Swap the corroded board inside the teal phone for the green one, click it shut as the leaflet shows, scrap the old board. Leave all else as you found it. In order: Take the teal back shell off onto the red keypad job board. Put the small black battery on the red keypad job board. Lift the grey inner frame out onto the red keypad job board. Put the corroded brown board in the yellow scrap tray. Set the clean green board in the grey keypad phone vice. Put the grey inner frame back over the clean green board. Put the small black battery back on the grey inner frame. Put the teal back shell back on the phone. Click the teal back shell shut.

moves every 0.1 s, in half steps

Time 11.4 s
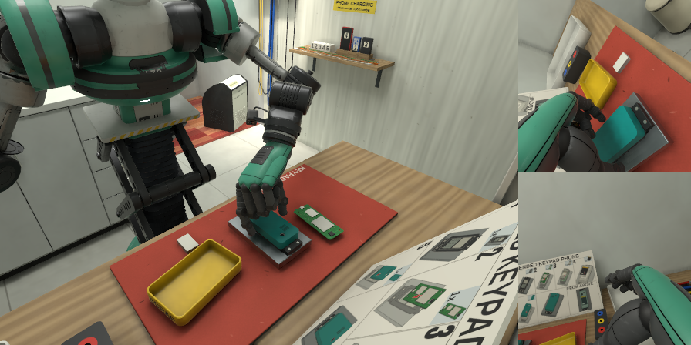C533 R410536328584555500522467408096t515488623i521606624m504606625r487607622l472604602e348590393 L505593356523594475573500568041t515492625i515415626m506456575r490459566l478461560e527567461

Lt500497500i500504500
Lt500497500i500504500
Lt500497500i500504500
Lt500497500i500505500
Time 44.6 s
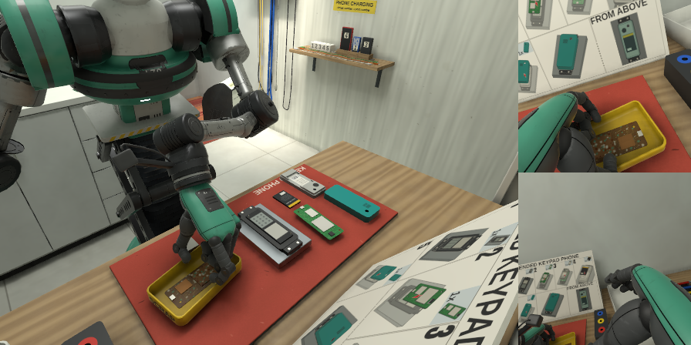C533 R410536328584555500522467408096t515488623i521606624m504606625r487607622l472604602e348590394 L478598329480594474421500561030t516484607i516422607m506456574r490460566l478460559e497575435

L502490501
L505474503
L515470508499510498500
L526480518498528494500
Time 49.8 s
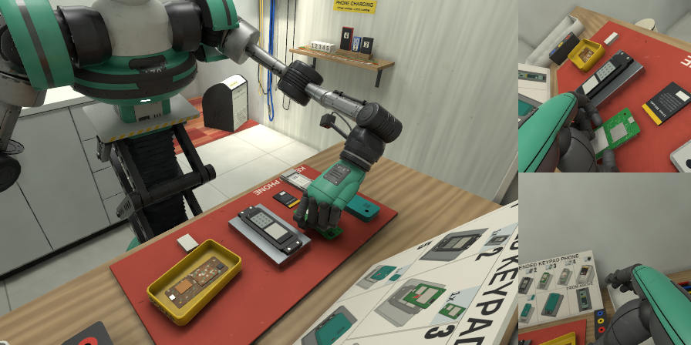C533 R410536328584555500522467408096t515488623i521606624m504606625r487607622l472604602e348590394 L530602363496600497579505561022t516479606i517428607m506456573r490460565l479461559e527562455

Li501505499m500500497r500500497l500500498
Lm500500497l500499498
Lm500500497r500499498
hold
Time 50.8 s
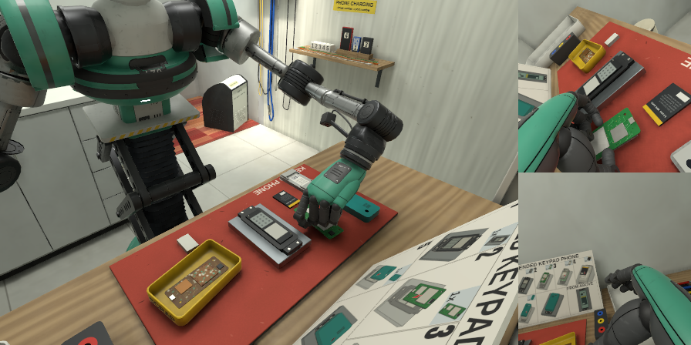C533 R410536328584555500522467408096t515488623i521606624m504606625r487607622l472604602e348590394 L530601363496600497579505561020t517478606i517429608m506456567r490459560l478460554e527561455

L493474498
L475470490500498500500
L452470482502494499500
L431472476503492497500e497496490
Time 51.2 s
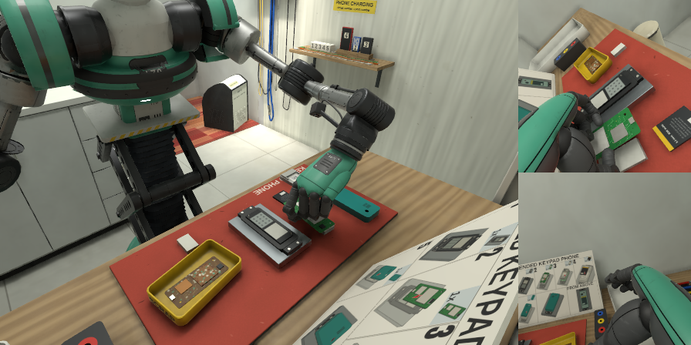C533 R410536328584555500522467408096t515488623i521606624m504606625r487607622l472604602e348590394 L522595360497600498577504563020t517478606i517429608m506456567r490459560l478460554e527561454

L422472472503492497500
L425476475501494498500
L436484480501494498500
L456500485502496499500
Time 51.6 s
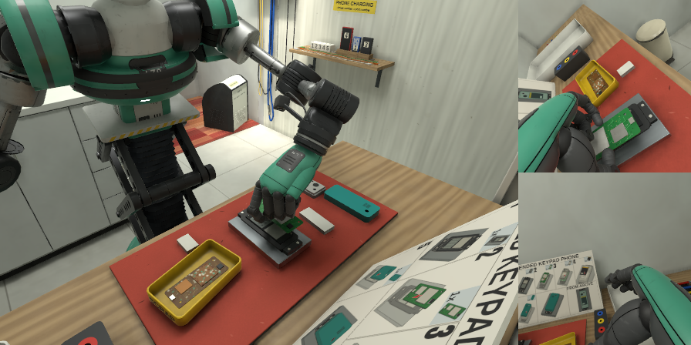C533 R410536328584555500522467408096t515488623i521606624m504606625r487607622l472604602e348590394 L508591356499600500574501567020t517478606i517429608m506456567r490459560l478460554e526560451

L475514490
hold
L498504501
hold
hold
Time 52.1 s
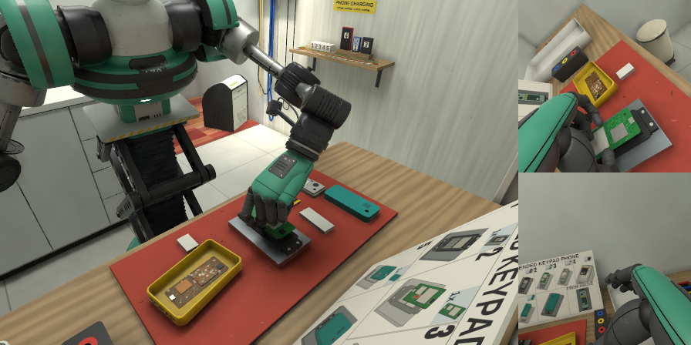C533 R410536328584555500522467408096t515488623i521606624m504606625r487607622l472604602e348590394 L505593355499600500574501567020t517478606i517429608m506456567r490459560l478460554e524562450

L500510500498498494500
L498518501499498490500
L498516501
hold
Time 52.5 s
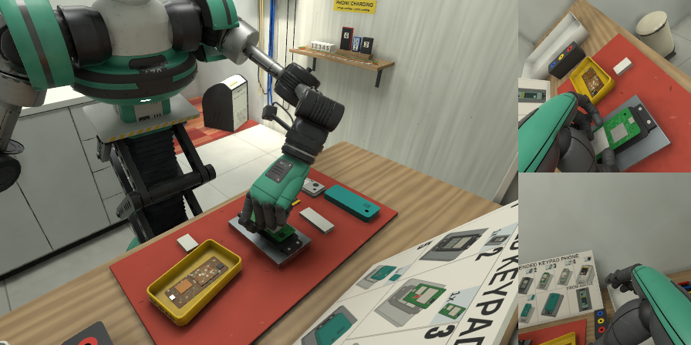C533 R410536328584555500522467408096t515488623i521606624m504606625r487607622l472604602e348590394 L506596355503600500574498568020t517478606i517429608m506456567r490459560l478460554e524562450

L500504500
L500504500
L500504500t501497500r500499499
L500504500
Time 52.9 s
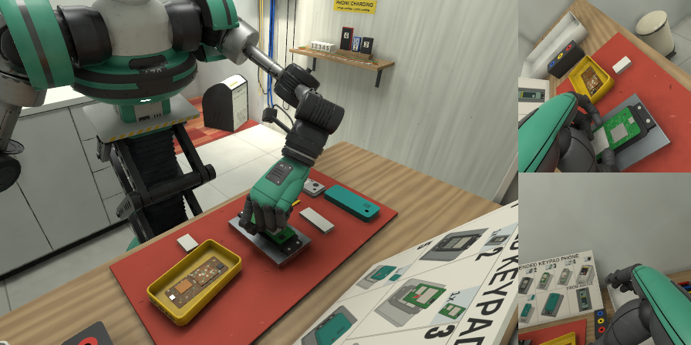C533 R410536328584555500522467408096t515488623i521606624m504606625r487607622l472604602e348590394 L506597355503600500574498568020t517478606i517429608m506456567r490459560l478460554e524563451

hold
hold
hold
Lt501498499i500502499
Lt500500499i500501500
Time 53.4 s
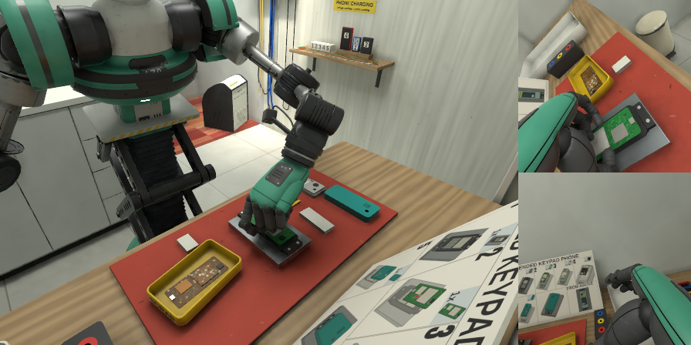C533 R410536328584555500522467408096t515488623i521606624m504606625r487607622l472604602e348590394 L506597355503600500574498568020t517478607i517429608m506456567r490458560l478460554e524563450

Lt500501500i500499500
Lt500502500i500498500
Lt500503500i500497500
Lt500504500i500497500
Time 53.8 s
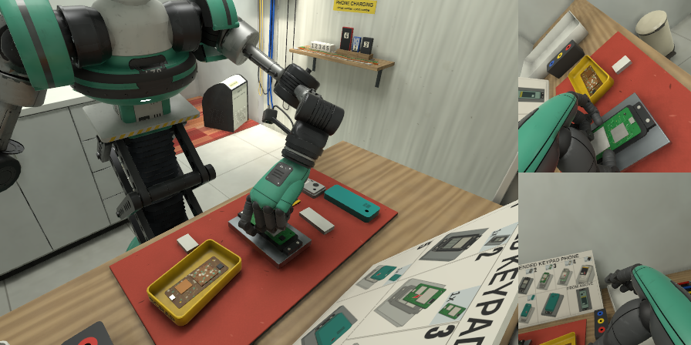C533 R410536328584555500522467408096t515488623i521606624m504606625r487607622l472604602e348590394 L506597355503600500574498568023t517480607i517427608m506456567r490458560l478460554e524563451

Lt499506502i499493502m500500503r500500502l500500502
Lm500500505l501501503
Li499496501m500500505
Lm500500503r500500502l501501503
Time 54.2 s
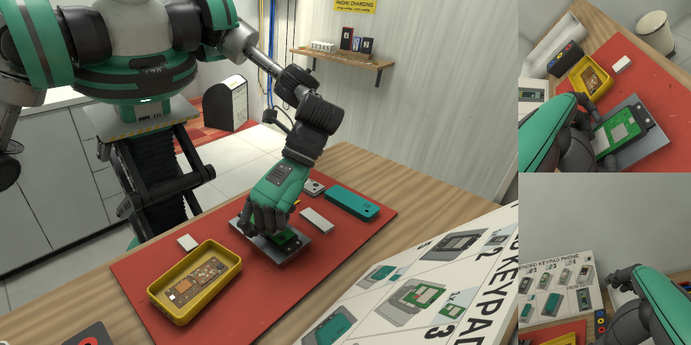C533 R410536328584555500522467408096t515488623i521606624m504606625r487607622l472604602e348590394 L506597355503600500574498568032t516485608i516421609m506456571r490458562l478460556e524563451

Lm500500502r500500502l500500502
Lr500500502l500500502
Lr500500502
hold
L498492501r500501501
L498480501
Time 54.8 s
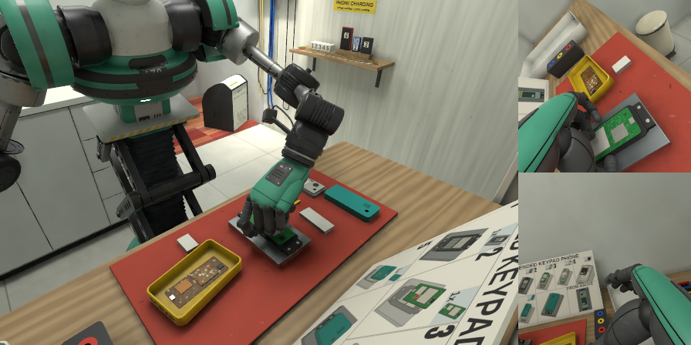C533 R410536328584555500522467408096t515488623i521606624m504606625r487607622l472604602e348590394 L505597355503600500574498568032t516486609i516421609m506456574r490459565l478461559e524563450

L505472511r500501501
L514474529
L524484549
L534498571501500502500
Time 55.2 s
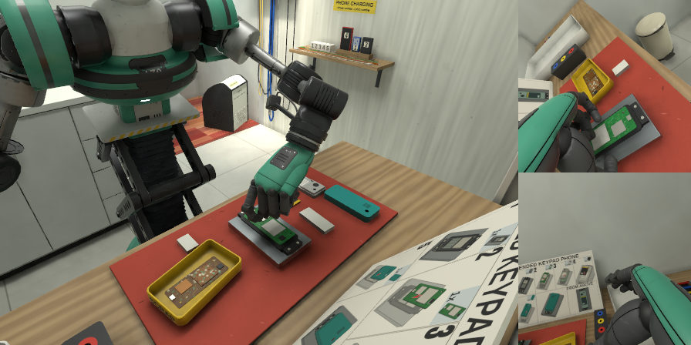C533 R410536328584555500522467408096t515488623i521606624m504606625r487607622l472604602e348590394 L507592359503600499574498568032t516486609i516421609m506456574r490460566l478461559e527562456

L540504584
L541506588501500504500e526500586
L541506588e522494587
L543508588e516492587
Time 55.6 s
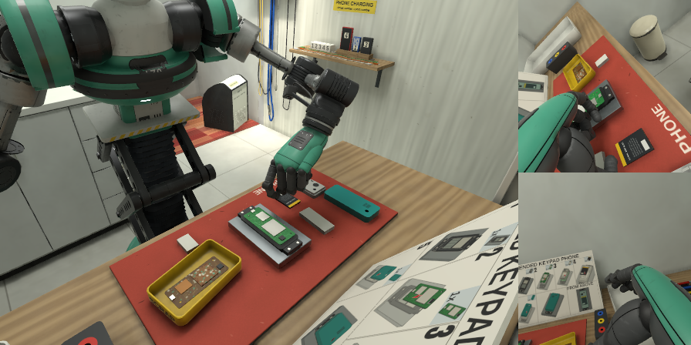C533 R410536328584555500522467408096t515488623i521606624m504606625r487607622l472604602e348590394 L516593376502600499574499568032t516486609i516421609m506456574r490460566l478461559e533562474

L540508584501500504500e510490582
L536510577
L529516560
L518524536502500501500
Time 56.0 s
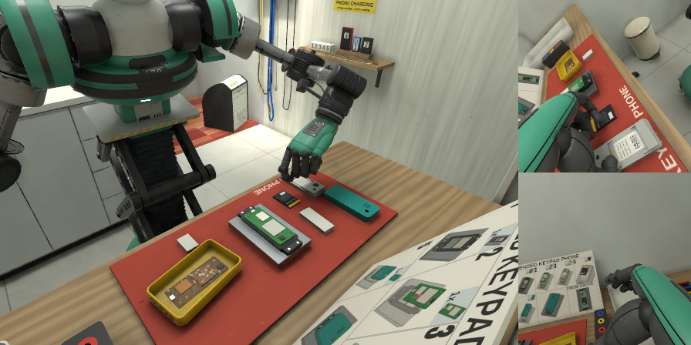C533 R410536328584555500522467408096t515488623i521606624m504606625r487607622l472604602e348590394 L525595395501600499574500568032t516486609i516421609m506456574r490460566l478461559e534560490

L509522518
hold
hold
hold
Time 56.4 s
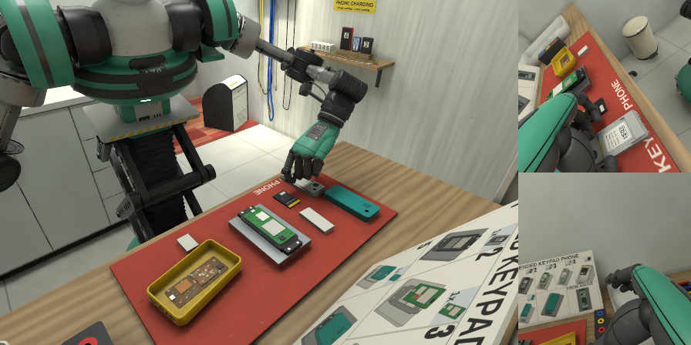C533 R410536328584555500522467408096t515488623i521606624m504606625r487607622l472604602e348590394 L526598397500600500573500568032t516486609i516421609m506456574r490460566l478461559e534560492

L500510500
L500520500
L500522500
L500518500
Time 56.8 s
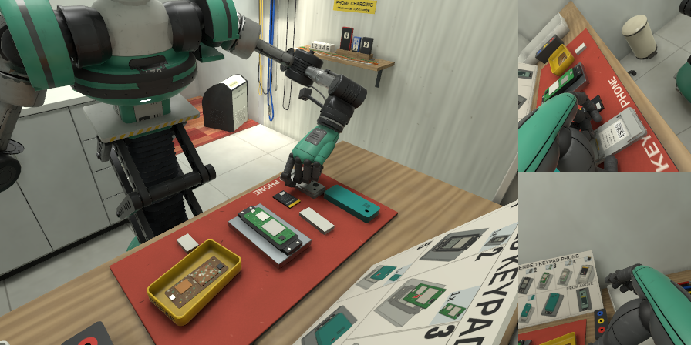C533 R410536328584555500522467408096t515488623i521606624m504606625r487607622l472604602e348590394 L526601397500600500573500568032t516486609i516421609m506456574r490460566l478461559e534561492

L498510501
hold
hold
hold
L500500500t500495498i500505498
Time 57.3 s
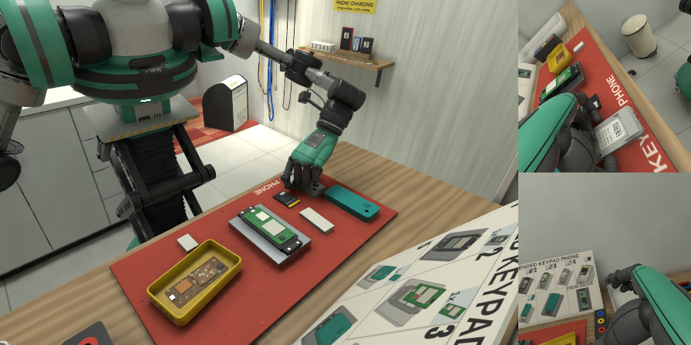C533 R410536328584555500522467408096t515488623i521606624m504606625r487607622l472604602e348590394 L526603397500600500573500568032t516486609i516421609m506456574r490460566l478461559e533562492

hold
L499500498
Lt501495499i501505500
L500500500
Lt500499500i500501500
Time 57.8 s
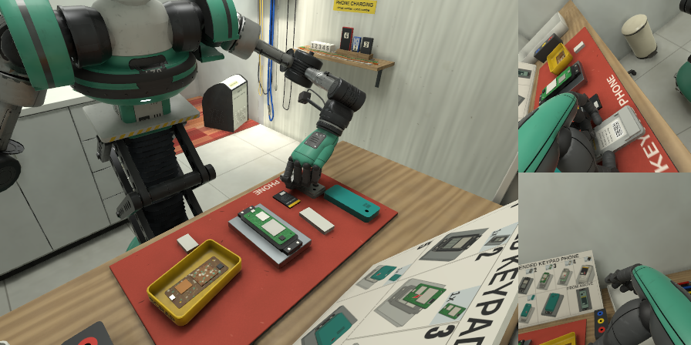C533 R410536328584555500522467408096t515488623i521606624m504606625r487607622l472604602e348590394 L526603397500600500573500568024t516481607i517426608m506456574r490460566l478461559e533562492

Lt500497499i500503498m500500499r500500498l501500499
Lm500500497r500500497l501500498
Li501504499
Lt500496499m500500497r500499498l500499498
Li501505499m500500498r500499498
Lt501495499i501506499m500500498r500499498l500499498
hold
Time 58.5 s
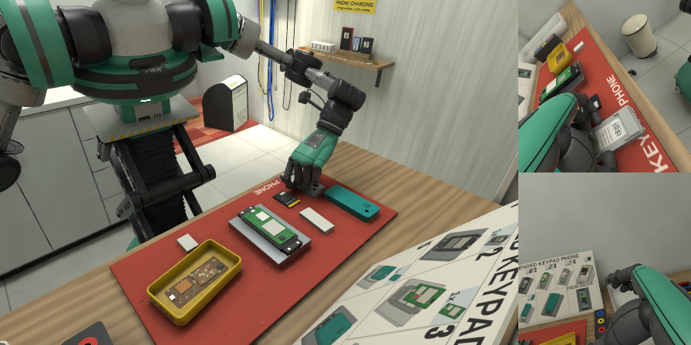C533 R410536328584555500522467408096t515488623i521606624m504606625r487607622l472604602e348590394 L526603397500600500573500568024t516480606i517426607m506456569r490459562l479460556e533562492

Lt501493498i501507498m500500498r500500498l500500498
hold
Lt500492498i501508498m500500497r500499498l500500498
hold
Lt500491498i501510497m500499498r500499498l500499499
hold
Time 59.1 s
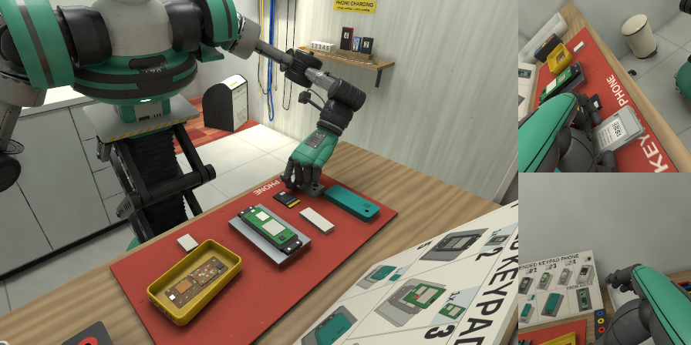C533 R410536328584555500522467408096t515488623i521606624m504606625r487607622l472604602e348590394 L526603397500600500573500568024t516480607i516426607m506456565r490458558l478459553e533562492

Lt501489497i502511496m500499498r500500498l500499499
L500494500
L500484500
L498472492
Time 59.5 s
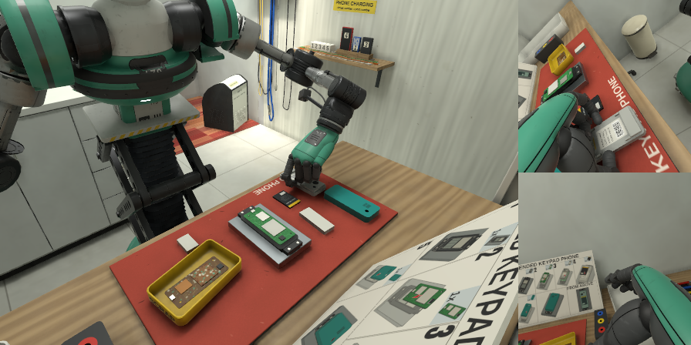C533 R410536328584555500522467408096t515488623i521606624m504606625r487607622l472604602e348590394 L526601397500600500573500568025t516480607i517426607m506455564r490458557l478458552e534562492

L490462478m500500499r500499499l501500499
L479464456
L468474430
L459480414
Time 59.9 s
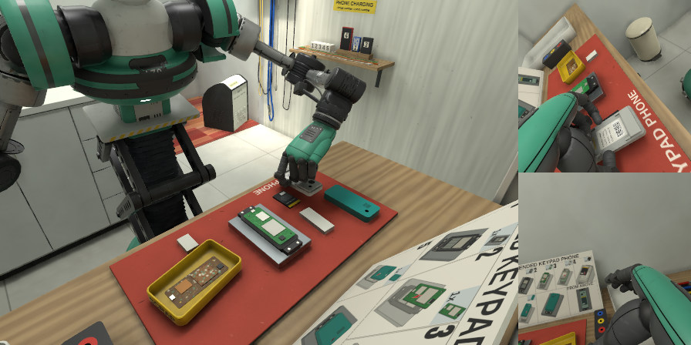C533 R410536328584555500522466408096t515488623i521606624m504606625r487607622l472604602e348590394 L521594385500600500574500568025t517480607i517426607m506455563r490457556l479458551e534562483

L456482408
L456482408
L456482408
L458484414499500498500
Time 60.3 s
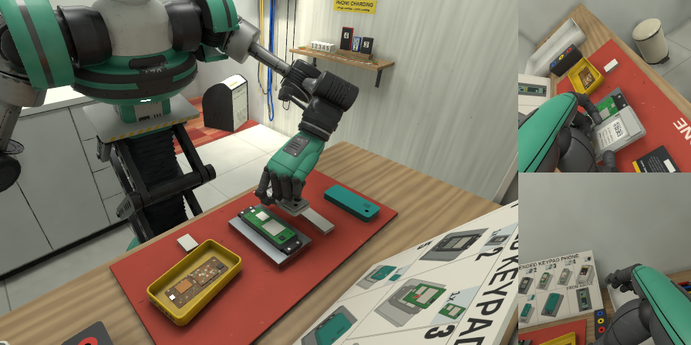C533 R410536328584555500522467408096t515488623i521606624m504606625r487607622l472604602e348590394 L511591366500600501574500568025t517480607i517426607m506455563r490457556l479458551e530563462

L463490425e478482427
L474500443
L484514465
L491518484
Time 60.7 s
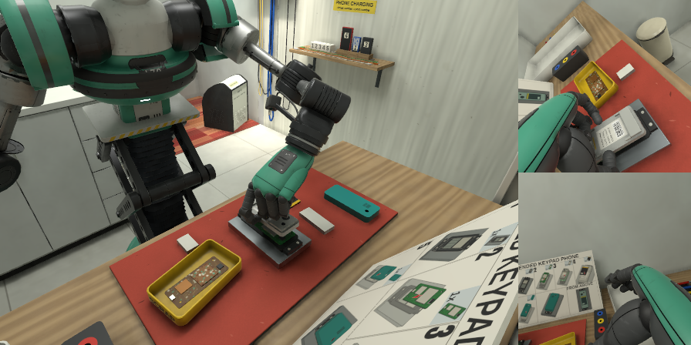C533 R410536328584555500522467408096t515488623i521606624m504606625r487607622l472604602e348590394 L506592355500600501574499568025t517480607i517426607m506455563r490457556l479458551e525560450

L496510495
hold
hold
L502504499503500503500
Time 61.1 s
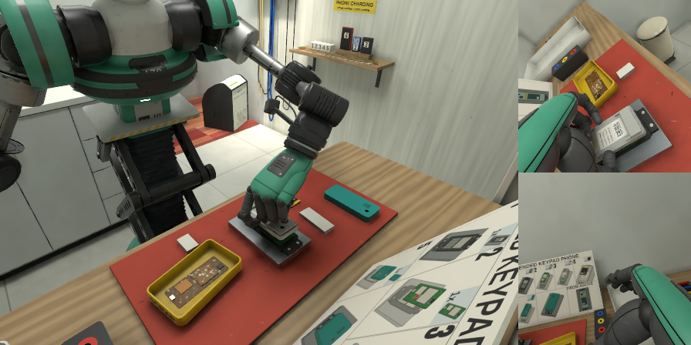C533 R410536328584555500522467408096t515488623i521606624m504606625r487607622l472604602e348590394 L505593355500600501574499568025t517480607i517426607m506455563r490457556l479458551e525561450

L502510499506500507500
L500510500505500505500
L500508500
L500506500
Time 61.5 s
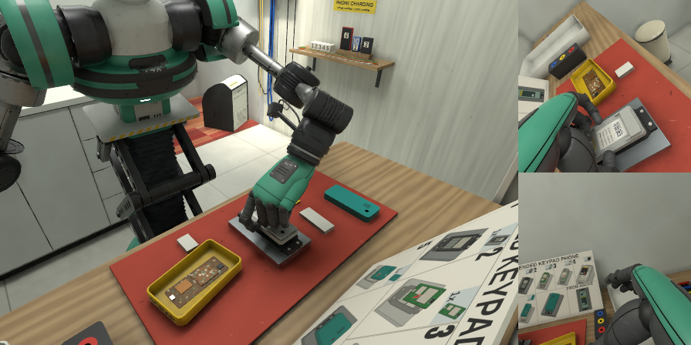C533 R410536328584555500522467408096t515488623i521606624m504606625r487607622l472604602e348590394 L506595355497600504574499568025t517480607i517426607m506455563r490457556l479458551e524561449

L500506500
L500506500
L500506500
hold
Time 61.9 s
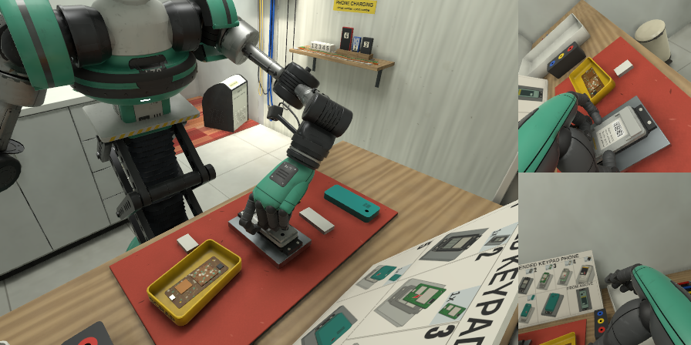C533 R410536328584555500522467408096t515488623i521606624m504606625r487607622l472604602e348590394 L506596355497600504574499568025t517480607i517426607m506455563r490457556l479458551e523561449

hold
L500504500500502500500t501487496i502513495
L500506500t501482494i502518493
L500512500t501481494
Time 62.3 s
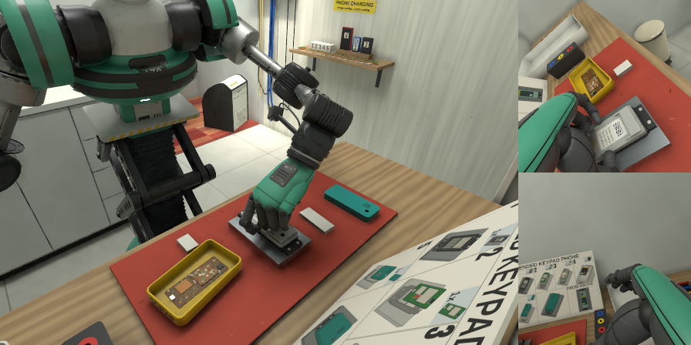C533 R410536328584555500522466408096t515488623i521606624m504606625r487607622l472604602e348590394 L506596355497600504574499567025t517480607i516426607m506455563r490457556l479458551e523561448

L500518500t501480493i503519492
L500522500
L500526500
L500528500
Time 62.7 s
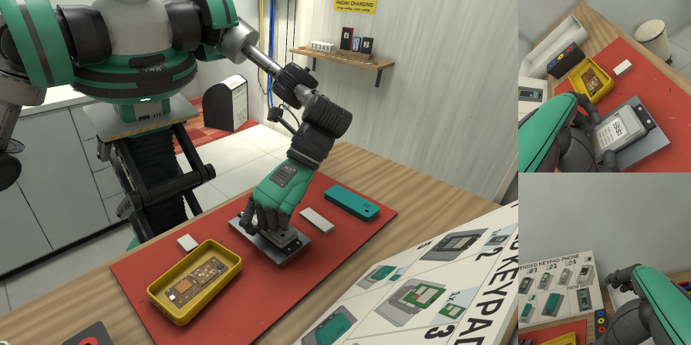C533 R410536329584555500522466408096t515488623i521606624m504606625r487607622l472604602e348590394 L506597355497600503574500567025t517480606i517426607m506455563r490457556l479458551e523562448

L500528500
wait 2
L500520500
L501512502
L500506500
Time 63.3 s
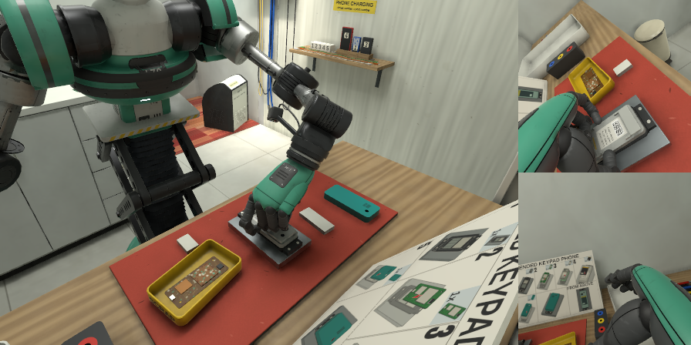C533 R410536328584555500522466408096t515488623i521606624m504606625r487607622l472604602e348590394 L506597355498600503574500567025t517480606i517426607m506455563r490457556l479458551e523562448

L500502500
L500500500
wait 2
Lt500490497i501511497
Lt500500499i500501500
Lt500501500i500499500
Lt500502500i500498500
Lt499503500i500497500
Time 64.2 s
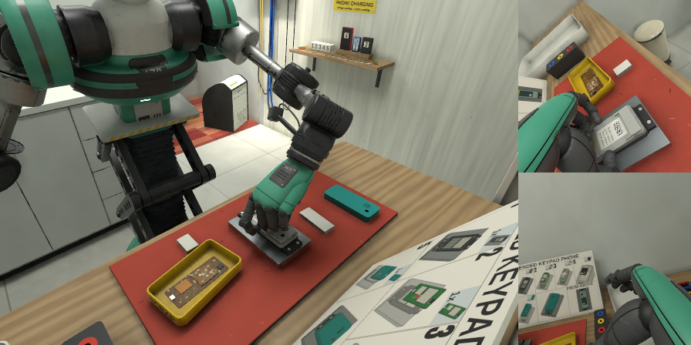C533 R410536328584555500522467408096t515488623i521606624m504606625r487607622l472604602e348590394 L506596355497600504574499567026t517481607i516425607m506455563r490457556l479458551e523562448

Lt499503500i500497500
Lt499504501i499497501m500501503r500501502l500501501
Lm500501507r500502504l500501504
Lt500501501m500502507r500501503l500501503
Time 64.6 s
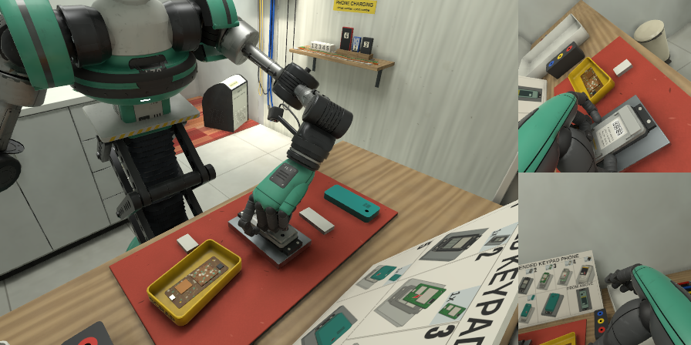C533 R410536328584555500522467408096t515488623i521606624m504606625r487607622l472604602e348590394 L506597355497600504574499567032t516485608i516422608m506456566r490458558l478459553e523562448

Lm500500506r500501507l500501505
Lm500500505
Lr500501505l501501504
hold
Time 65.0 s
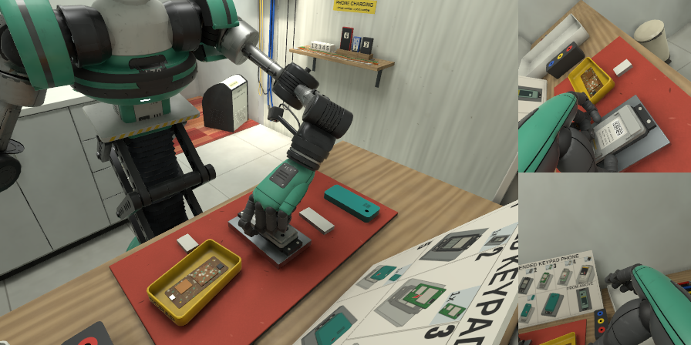C533 R410536328584555500522467408096t515488623i521606624m504606625r487607622l472604602e348590394 L506597355497600504574499567031t516485608i516421608m506457573r490459565l478460557e523562448

hold
L500492500l500500501
L500482500
L502472506
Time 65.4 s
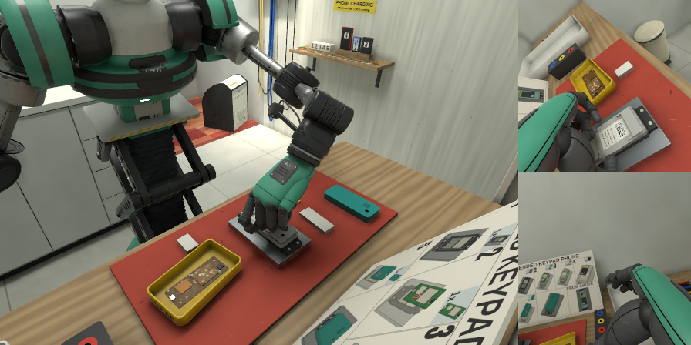C533 R410536328584555500522467408096t515488623i521606624m504606625r487607622l472604602e348590394 L506595355497600504574499567031t516485608i516421608m506457574r490460566l479461560e523561448

L504470515
L512480534
L520498557498500499500
L527510575
